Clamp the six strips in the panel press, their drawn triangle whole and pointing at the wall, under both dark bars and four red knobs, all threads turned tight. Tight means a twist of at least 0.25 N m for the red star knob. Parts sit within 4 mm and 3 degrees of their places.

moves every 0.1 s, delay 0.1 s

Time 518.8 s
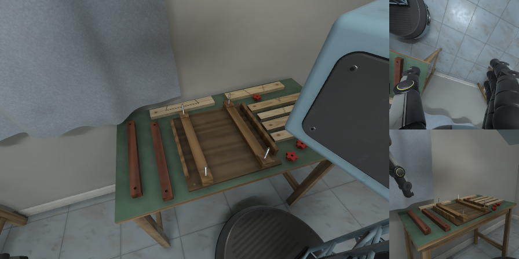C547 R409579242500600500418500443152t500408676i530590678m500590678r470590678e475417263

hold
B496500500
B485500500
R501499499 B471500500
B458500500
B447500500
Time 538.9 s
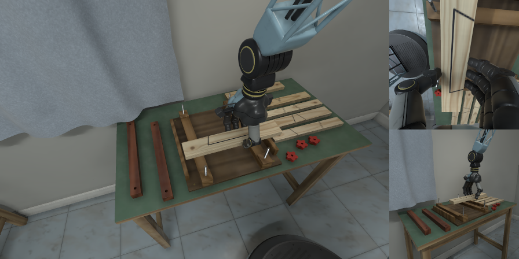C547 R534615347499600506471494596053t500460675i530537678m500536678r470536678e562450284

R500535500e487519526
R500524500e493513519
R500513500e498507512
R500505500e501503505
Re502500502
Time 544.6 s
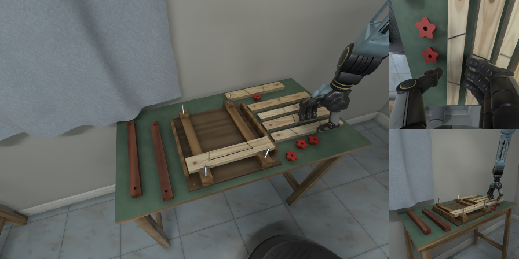C547 R620638383499600503473497596049t500463676i530535678m500535678r470536678e604466328

R500515501
R500512501
R500507502
R499505502
R499505501
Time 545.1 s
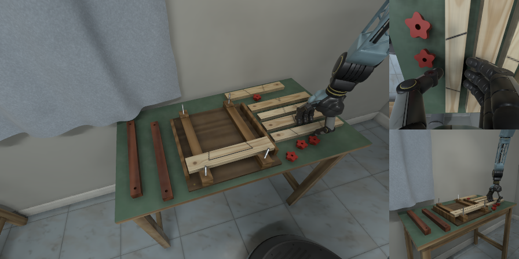C547 R620644384499600503473497596049t500463676i530535678m500535678r470535678e606471333

R500507500
R500507500r500501500
R500506500t500502500i500500501m500500501r500499500
Rt500505500i500496501m500496501r500495500
hold
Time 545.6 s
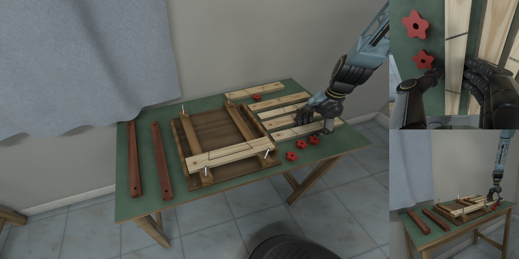C547 R620646383498600504473496596047t500463676i530532678m500533678r470534678e607472334

Rt500505500i500495500m500495500r500495500
R500502501500500499500t500505500i500500499m500496500r500496500
Rt500505500i500501500
Rt500504499i500497499m500498499
Rt500513496i500492498m500493498r500494498
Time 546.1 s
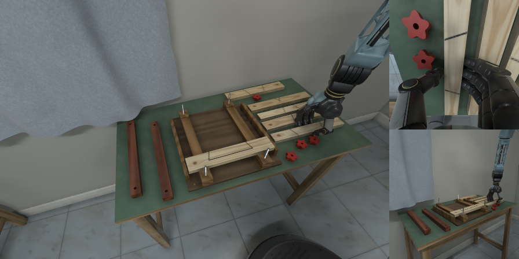C547 R620646383499600503473497596040t500466676i530530678m500529679r470529678e605472334

Rt500521493i500488497m500489497r500490497
Rr500490497
Ri500489498
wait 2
R499496501t500518495i500490498
R499490501501499500500
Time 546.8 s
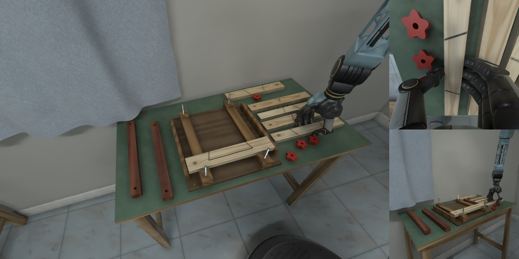C547 R620646383499600503473497596037t500468675i530527678m500527678r470528678e605472335

R495477499501496500500t500517495i500491497r500491498
R489466498500491500500m500491497
R480457496500482500500t500516495r500492498
R472455495500475500500
R465461495499469500500i500491498e488476468
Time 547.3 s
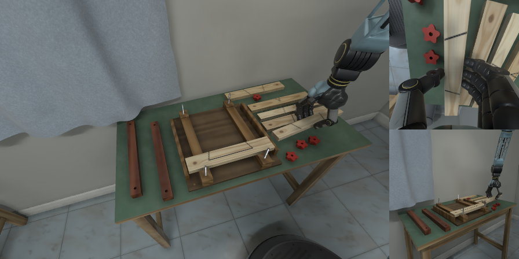C547 R613631382498600504455496589037t500468675i530527678m500527678r470528678e603463325

R460472494499464500500m500491498e489483476
R455485494499460500500e493490486
R454494493500458500500
R452499493500458500500
R451500493499457500500
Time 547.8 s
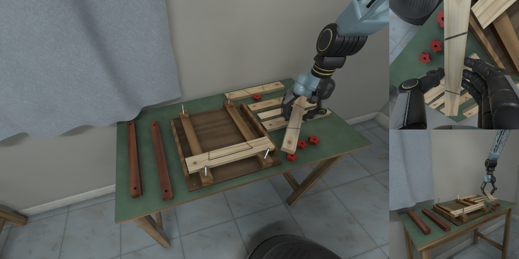C547 R591621378497600502408496540037t500468675i530528678m500528678r470528678e599455313

R452499493499457500500
R452500493500457500500
R452500492500458501500
R452499492500458501500
R453499493500458501500
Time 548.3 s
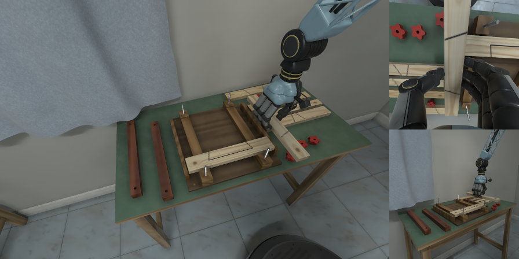C547 R566621372497600499407497463037t500468675i530528678m500528678r470528678e596455314

R452500493500457500500
R451500492500457500500
R451500492500458500500
R453502493500458501500
R453504493499459501500e487513513
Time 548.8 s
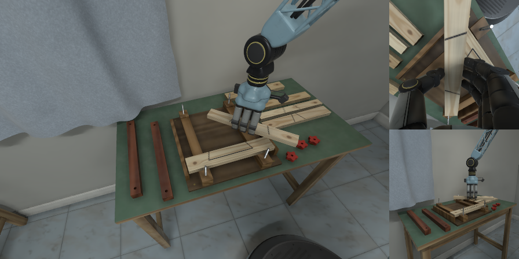C547 R541621367499600497462497408037t500468675i530528678m500528678r470528678e591459318

R456510493499461500500e484517516
R458515493500464500500
R468520495501472501500
R479521497501481501500
R489516498500490501500
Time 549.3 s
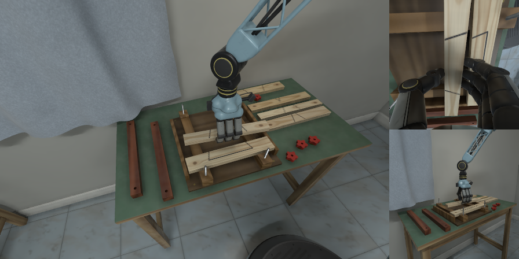C547 R521628363501600497523496403037t500468675i530528678m500528678r470528678e583468326

R496510500
R501505500
hold
Rt500515496i500491497m500492498
hold
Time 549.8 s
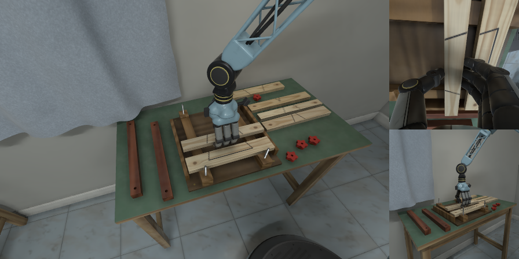C547 R519632363500600496529496404037t500468675i530528678m500528678r470528678e581472329

R500499500
hold
R499500500
R499502500500500499500
R498505499
R498509499
R499509499
R500507500
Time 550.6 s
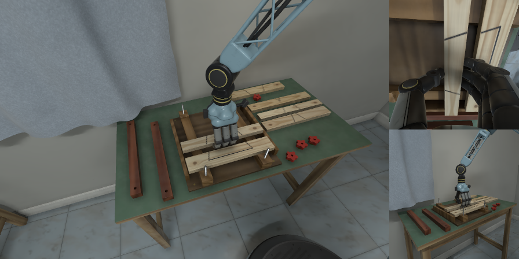C547 R518635362501600496529496404037t500468675i530527678m500528678r470528678e579473330

R500504500t500508498i500495499m500496499r500496499
Rt500501500i500499500m500499500r500499500
Rt500499500i500501500m500501500r500501500
Ri500501500m500501500r500501500
Rt500499500i500501500m500501500r500501500
Rt500499500i500502500m500502500r500501500
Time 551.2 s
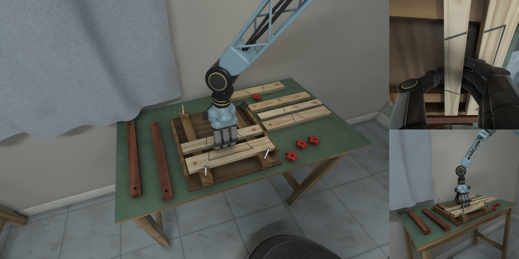C547 R518637362501600496529496404041t500465676i530529678m500529678r470529678e578474331

Rt500498500i500503500m500503500r500503500
Rt500498500m500503500
Ri500503500m500503500r500503500
Rt500500499
R501500500499500499500t500501500m500502500
R500499500496500499500t500502500
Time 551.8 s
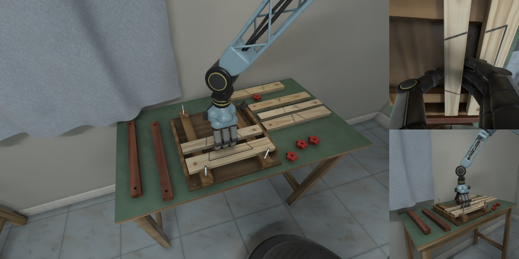C547 R518637362501600496529496404044t500464675i530531678m500531678r470531678e578475331

R500498502492500498500
R500497503488500497500i500500501
R499497503485500496500i500499500m500499500r500499500
R499497503483500496500
R500497500486500497500
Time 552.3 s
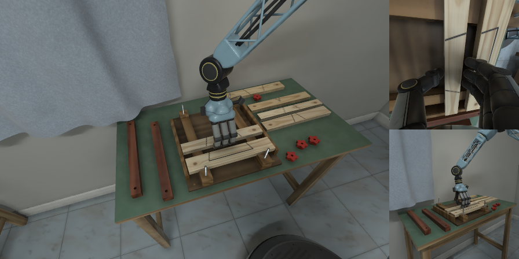C547 R518635363508597478528476407044t500465675i530532678m500532678r470532678e582482338

R501498494490500498500
R502498487494500499500
R504500484
R505500485
R503500488
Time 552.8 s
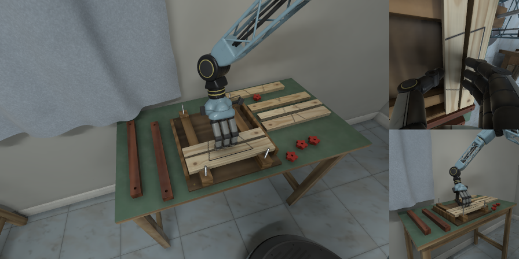C547 R520634358511593465527464411043t500465676i530531678m500532678r470531678e584487343

R502500491
R501500495
R501500496
Rt500504499
Rt500505499
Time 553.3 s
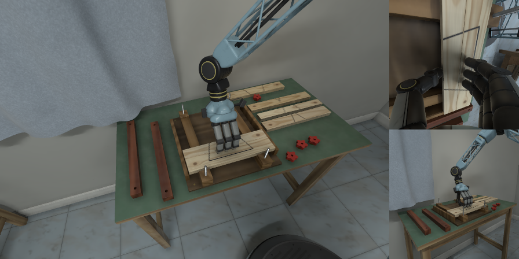C547 R521634355511593466527464411046t500462676i530531678m500532678r470531678e584485342

Rt500506499
hold
R501500498t500507499
R501498499t500508499
R501492501500501500500t500508498
R503484504500503500500t500509498
R509481511501511500500t500504499i500505500m500505500r500505500
R516482523502522500500t500497500i500509500m500509500r500509500
R525486535503532500500t500488501i500511500m500511500r500511500
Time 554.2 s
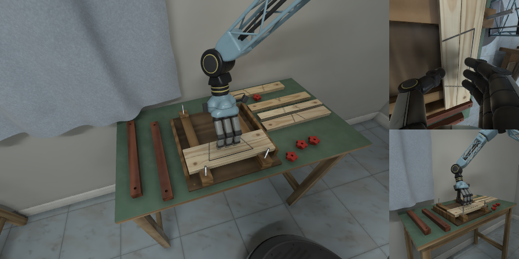C547 R522629358508594466521465409041t500468675i530532678m500532678r470532678e587482340

R530491543504540500500t500487501
R533494546504544499500
R534496547504545499500r500502500e517489492
R534497547505545498500e511490492
R533499547504546497500e506493494
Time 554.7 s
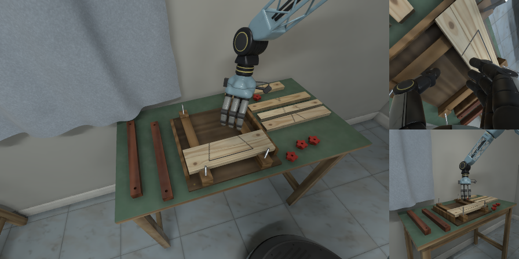C547 R535624380487596474455471416064t500456676i530543678m500543678r470543678e599476337

R532501547504546496500
R532503547503545496500
R531504546502545495500
R532504547502545495500
R531504547501544494500
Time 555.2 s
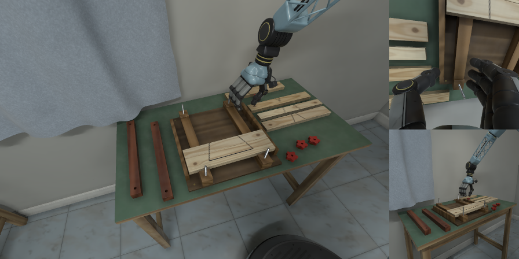C547 R551625406480598494405479477065t500455676i530543678m500543678r470543678e599475336

R530504546500544494500
R528507545499543495500
R528510544499542495500
R528511543498541495500
R527511543498540496500
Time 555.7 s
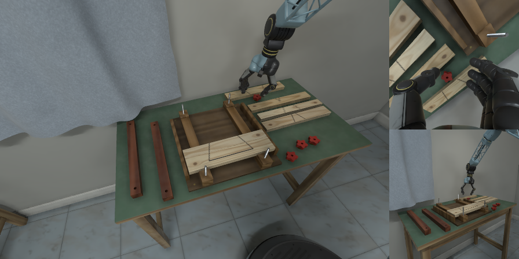C547 R566628431490599505416489554065t500455676i530543678m500543678r470543678e588483342

R525512541498538497500
R523512537498534497500
R517512528498526498500
R510510516499515499500
R505506507500507499500
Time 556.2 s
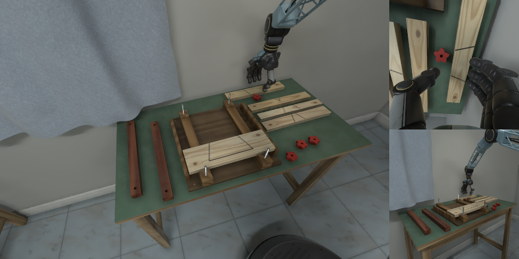C547 R578634452498600503465496594065t500455676i530543678m500543678r470543678e581502352

hold
hold
hold
hold
R499504503
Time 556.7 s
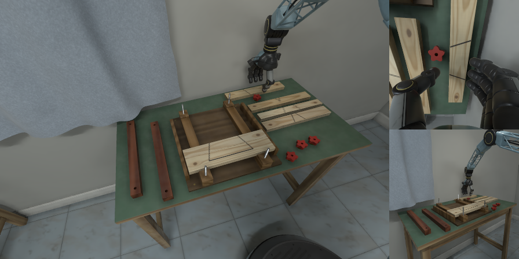C547 R579635454499600503471497596065t500455676i530543678m500543678r470543678e580505353

R499509506t500499500i500501500m500501500r500501500
R499517506e497515506
R499521505e497517507
R499520503e499514506
R501518501e501511505
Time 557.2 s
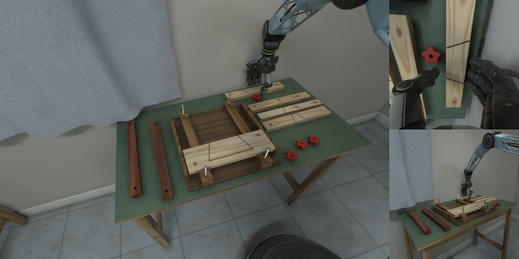C547 R578641456499600503471497596066t500455676i530543678m500544678r470544678e579511356

R501512500e500507502
R500507500
R499502500
Rt500503500i500497500m500497500r500497500
Rt500507500i500493500m500493500r500493500
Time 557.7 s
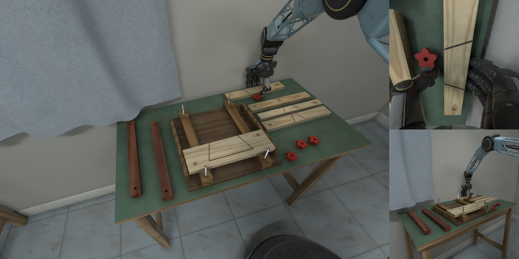C547 R579647456499600503471497596066t500454675i530543678m500544678r470544678e579515357

Rt500510500i500490500m500490500r500490500
Rt500503500i500499500m500499500r500499500
R500502500t500509498i500498499m500498499r500498499
Rt500516496i500495498m500495498r500495498
Rt500526493i500487497m500487497r500487497
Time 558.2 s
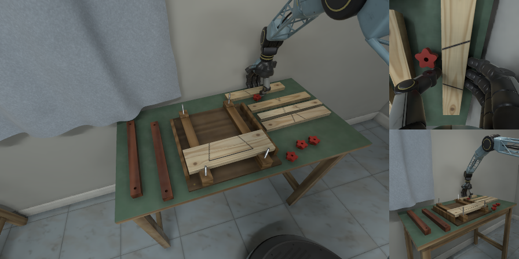C547 R579647456499600503471497596056t500459675i530538678m500538678r470538678e579515357

Ri500487498m500487498r500488498
Ri500487498m500487498r500487498
hold
Rr500488498
Rt500521495r500489498
hold
R500498500
R500494500
R500482500t500520495i500489498m500489498r500490498
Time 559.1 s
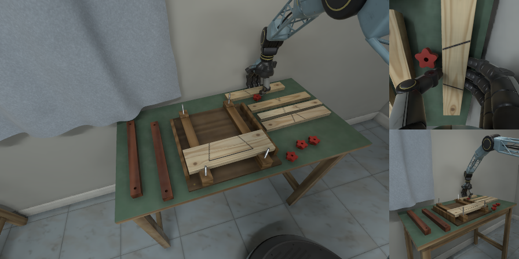C547 R579647456499600503471497596048t500464675i530535678m500535678r470535677e579514357

R500467500t500519495m500490498
R499454500i500490498
R499446499500499500500t500518495
R496447493500494500500
R491456484500486500500r500491498
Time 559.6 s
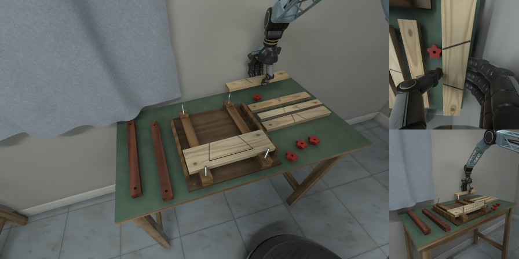C547 R578626456499600504470496595049t500464675i530536678m500535678r470535677e580503352

R483472474499476500500
R476487464499466500500t500517495m500491498
R471496457499459500500
R469498455500457500500e501470479
R469498457499457500500e501475481
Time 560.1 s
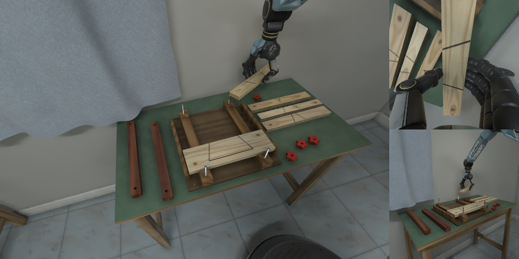C547 R568616438497600503423496564049t500464675i530535678m500535678r470535677e582485341

R468499459499457500500
R468500462499456500500
R467499464499456500500
R466499465499457500500
R466499465499457500500
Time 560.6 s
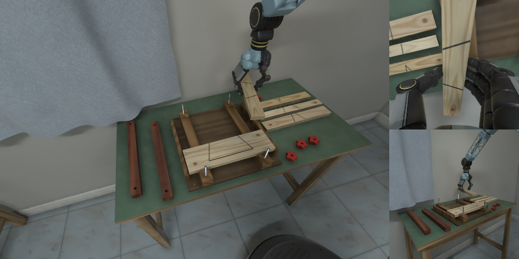C547 R552616417496600500401497489049t500464675i530535678m500535678r470535677e584474332

R466500464499457500500
R466499465500457500500
R466500465500457500500
R467500465499457500500
R467504466499457500500
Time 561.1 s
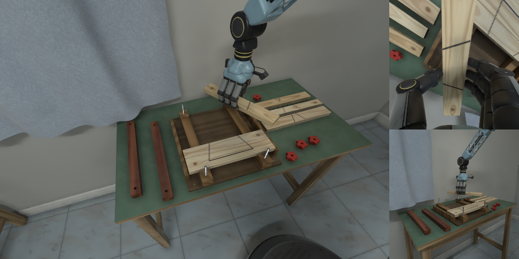C547 R535616397498600498439497421049t500464675i530535678m500535678r470535677e584469328

R467511466499457500500e493502500
R467518466499459500500
R468522467499461500500
R473524472500466501500
R481524479500475501500
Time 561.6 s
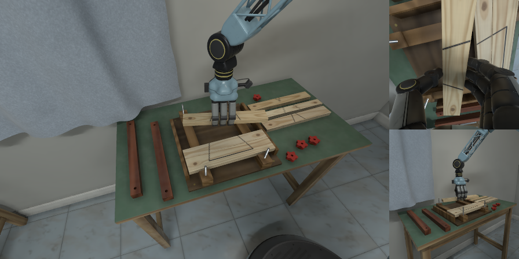C547 R519624379501600496510496401049t500464675i530535678m500535678r470535677e581471328

R488520488500485500500
R496514495
R499508499
hold
hold
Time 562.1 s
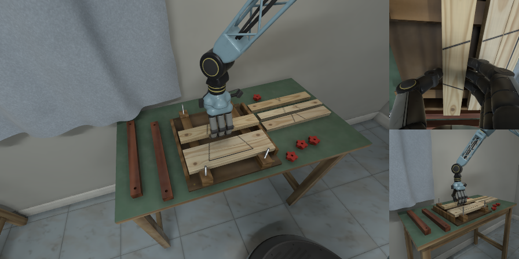C547 R515633374501600496528496404049t500464675i530535678m500535678r470535677e577476332

hold
R500501500500499500500
R500503501
R499506501
R499508500
R500507500
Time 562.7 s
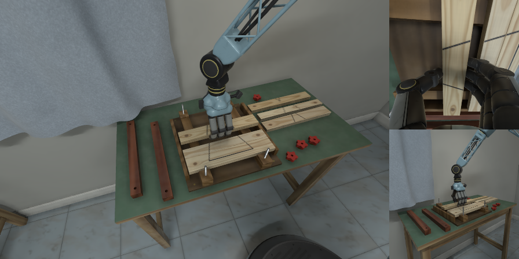C547 R515634374501600496529496404049t500464675i530535678m500535678r470535677e576477333

R500505500t500513497i500493499m500493499r500493499
Rt500504500i500497500m500498500r500498500
R500501500t500499500i500501500m500501500r500501500
hold
Rt500499500i500501500m500501500r500501500
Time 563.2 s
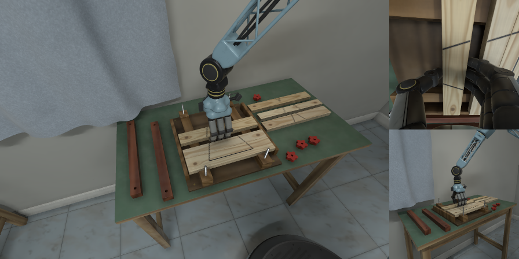C547 R515636374501600496529496404051t500463675i530536678m500536678r470536678e575479334

hold
Rt500498500i500502500m500502500r500502500
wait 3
Rt500499500
R500499500498500499500t500499500
R500498501495500498500
R500497503490500498500
R500496503487500497500
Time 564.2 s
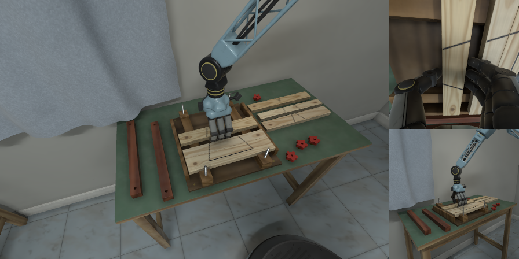C547 R515636374503600493529493405056t500459675i530539678m500539678r470539678e576480335

R500495502486500497500
R499496499486500497500
R501498494490500498500
R503499490495500499500t500499500
R503499485498500499500t500499501
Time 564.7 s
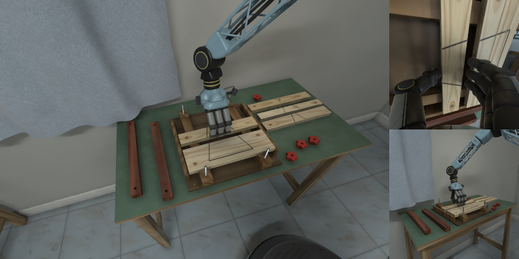C547 R515634374509596472528471409057t500459675i530539678m500539678r470539678e578489343

R504499485
R503501487
R503500490t500501500
R502500493t500502500
R501500497t500503500
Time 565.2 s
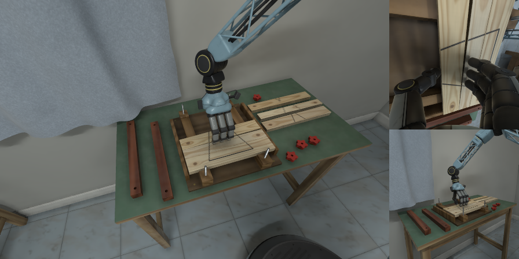C547 R517634367510595471528469409059t500457676i530539678m500539678r470539678e579487342

R500500498
hold
Rt500504499
hold
Rt500505499
R500498500
R500494501t500506499
R502487502500502500500
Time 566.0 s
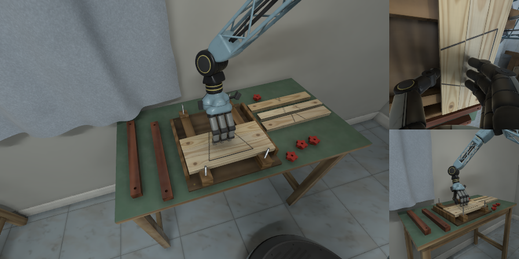C547 R517634367510595470528469409059t500457676i530539678m500539678r470539678e579486341

R506482504500506500500t500502499i500498500m500498500r500499500
R517482509501516500500t500499500i500495500m500495500r500495500
R529485514502526501500r500492500
R540489518503536501500i500495500m500495500r500496500e528477486
R546492520504542500500i500495500m500495500r500496500e528477485
